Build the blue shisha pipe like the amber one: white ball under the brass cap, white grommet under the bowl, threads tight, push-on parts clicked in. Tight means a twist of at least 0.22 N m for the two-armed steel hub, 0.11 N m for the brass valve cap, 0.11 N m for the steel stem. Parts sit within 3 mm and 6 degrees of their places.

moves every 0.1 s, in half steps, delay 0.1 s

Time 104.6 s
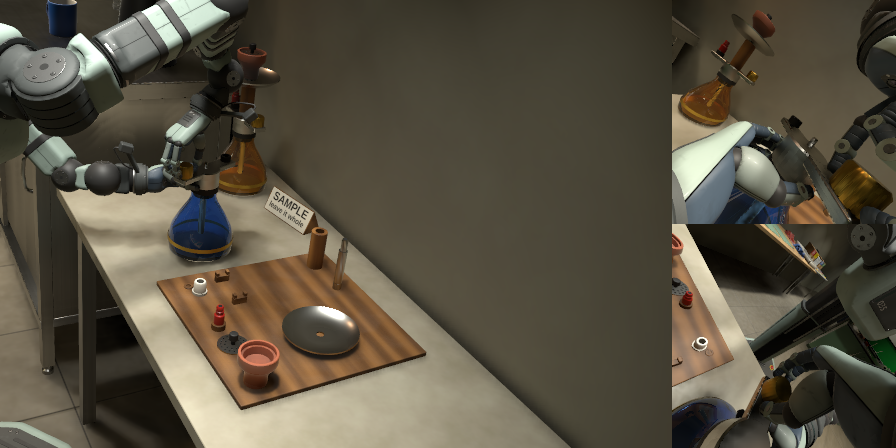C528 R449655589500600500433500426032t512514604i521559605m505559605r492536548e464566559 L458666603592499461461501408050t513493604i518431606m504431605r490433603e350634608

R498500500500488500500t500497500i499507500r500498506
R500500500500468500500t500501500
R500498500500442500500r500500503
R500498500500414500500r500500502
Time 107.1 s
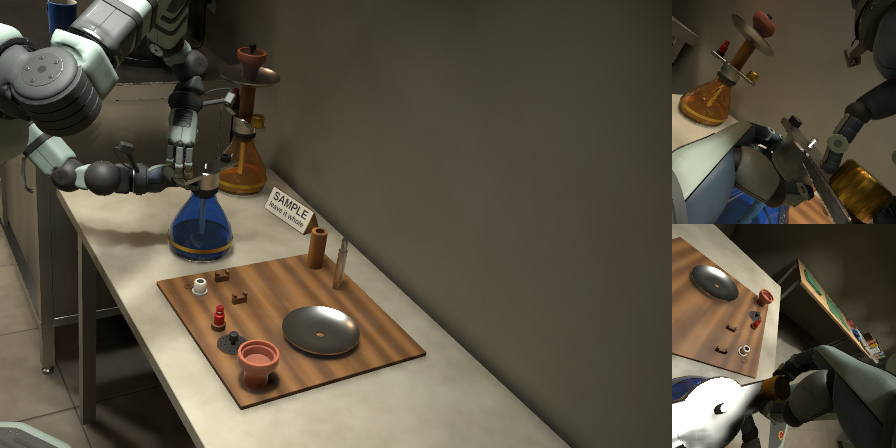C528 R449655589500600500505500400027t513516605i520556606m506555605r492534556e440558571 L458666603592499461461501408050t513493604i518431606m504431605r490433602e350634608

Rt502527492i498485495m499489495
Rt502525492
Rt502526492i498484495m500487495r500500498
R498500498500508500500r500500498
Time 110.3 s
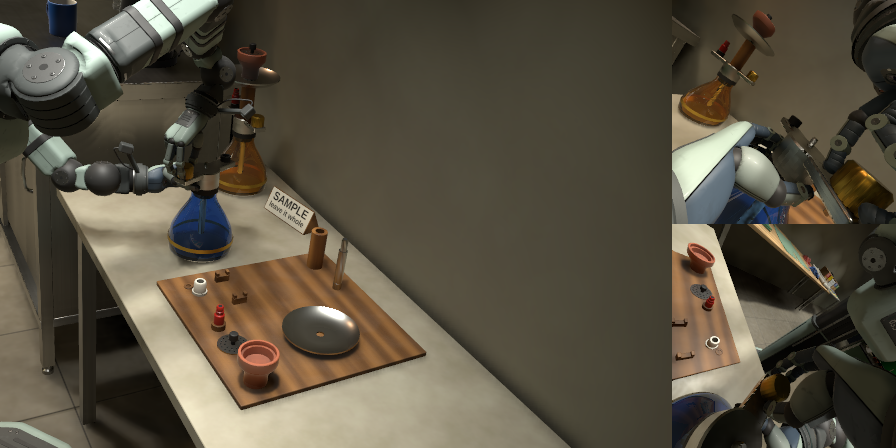C528 R449655589500600500448500415025t509518604i525556606m504555605r492536547e458564564 L459666603592499461461501408050t513494604i518431606m504431605r490433602e350634608

Rt503492500i498510499m501513500r500499504
Rt502493500i498510500m501512500r500498505
Rt501496500i497506500m501506500r500499505
Ri497502500r500499504
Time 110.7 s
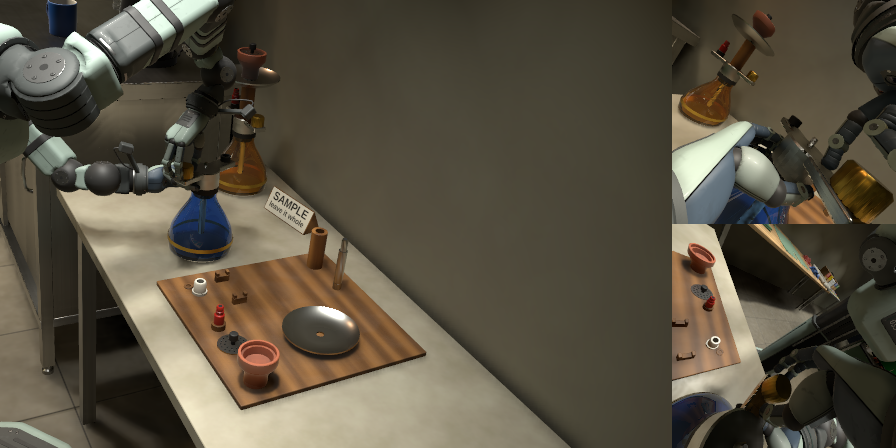C528 R449655589500600500448500415041t512512604i523565605m505566605r492534551e458564564 L459666603592499461461501408050t513494604i518431606m504431605r490433602e350634608

Ri497501500r500500503
R498498500500502500500t501500501m500500501
R498498500500504500500
R500492498
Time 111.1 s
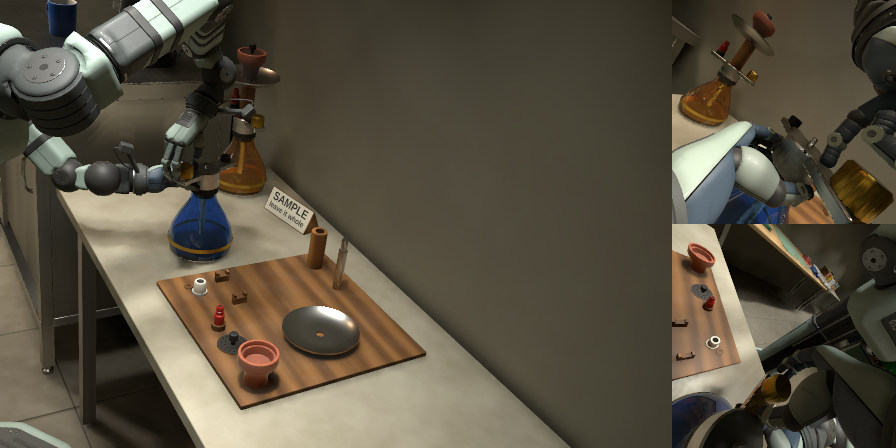C528 R449655589500600500448500415045t512510604i520568605m505568605r492534555e458564563 L459666603592499461461501408050t513494604i518431606m504431605r490433602e350634608

R502486498
R510474497500492500500
R525466495500480500500
R547468492500462498500
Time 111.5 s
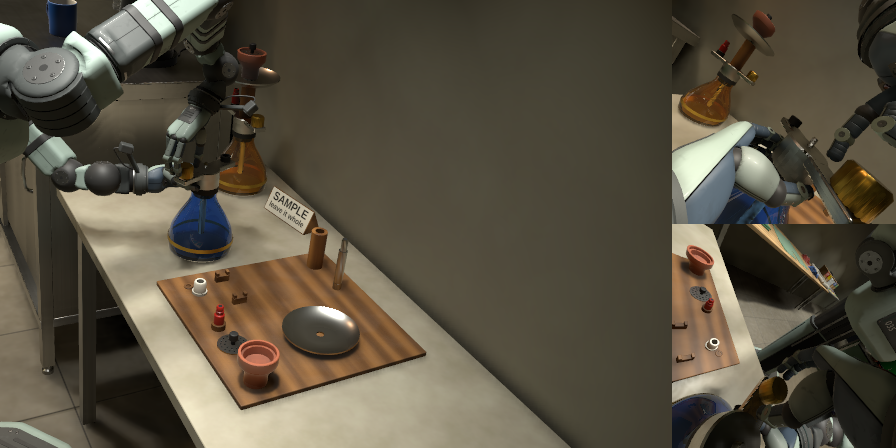C528 R451652589499600500449500414045t513510605i520568605m505568606r492534555e457562563 L459666603592499461461501408050t513494604i518431606m504431605r490433602e350634608

R566476488500446498500t500502500i500498501m500498500
R580488486500430500500t500505500i500495501m500495500
R589498483500418500500t500509499i500495500m500495499
R591506481500412500500t500500499i500499500m500499500
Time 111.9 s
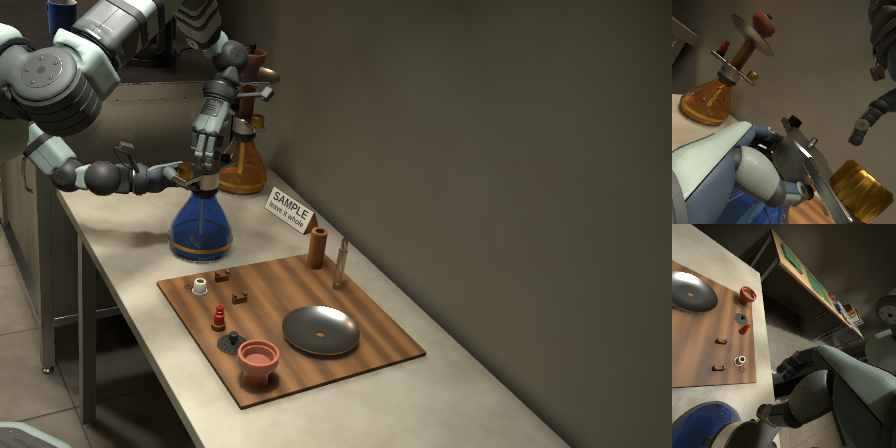C528 R464647587500600500485500401042t513512605i520566606m505566606r492534555e445556567 L459666603592499461461501408050t513494604i518431606m504431605r490433602e350634608

R593510483500412498500t500501500i500499500m500499500
R593514483500410498500t500499500
R593518483500410500500
R593520483500412500500
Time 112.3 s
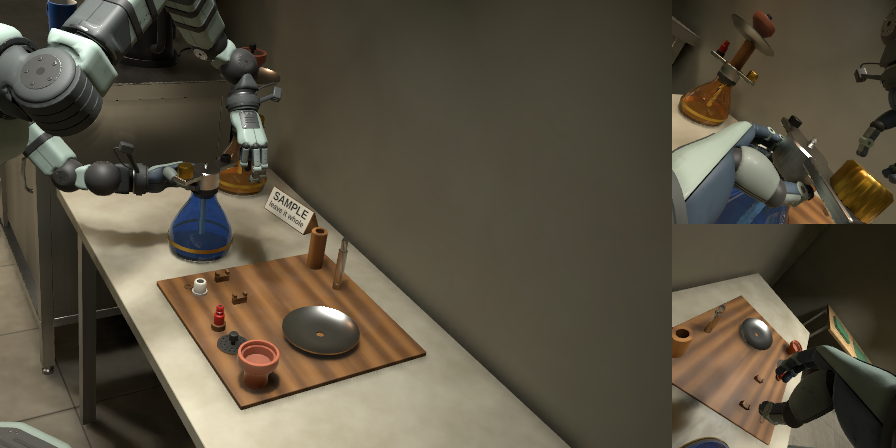C528 R485650584500600500548500412036t513515604i520564606m505564605r492534555e440553568 L459666603592499461461501408050t513494604i518431606m504431605r490433602e350634608

R591522483500412500500e524496483
R589524483500412500500
R589528483502412500500
R589532483502414500500
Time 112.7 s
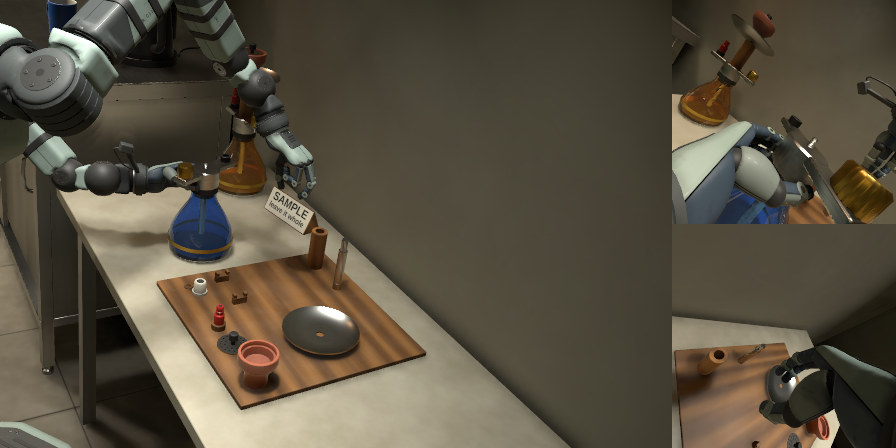C528 R505654580499600499592500460035t513515604i520563606m505563605r492534555e445552564 L459666603592499461461501408050t513494604i518431606m504431605r490433602e350634608

R589538483502420498500
R580542486502436498500
R568542486500454500500
R548534490500472500500
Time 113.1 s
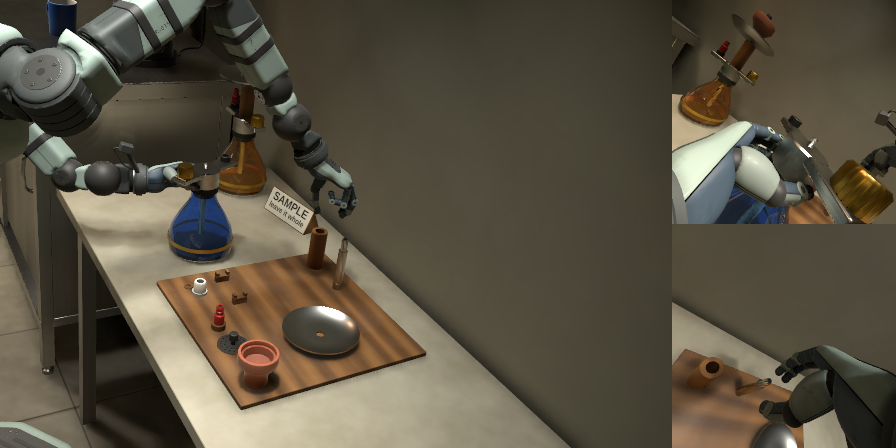C528 R524661577500600500599500516035t513515604i520563606m505563605r492534555e461557555 L459666603592499461461501408050t513494604i518431606m504431605r490433602e350634608

R529524494502486500500
R510512497
R500504498
hold
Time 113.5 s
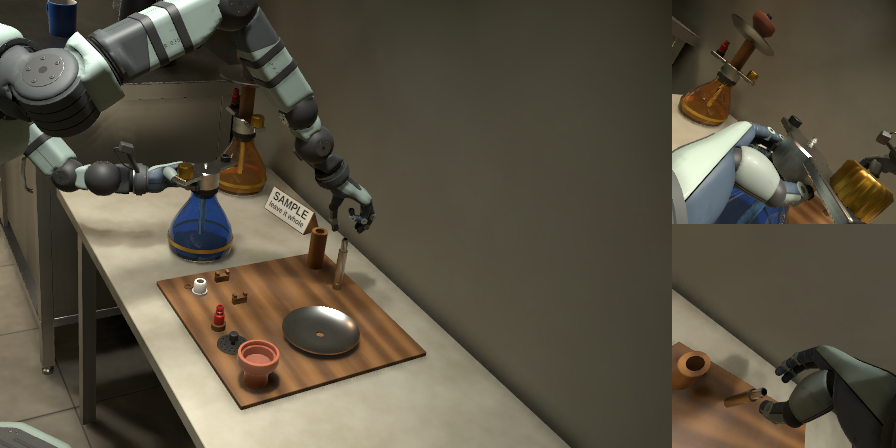C528 R532667576500600500596500530035t513515604i520563606m505563605r492534555e468563552 L459666603592499461461501408050t513494604i518431606m504431605r490433602e350634608

hold
hold
hold
R498498502
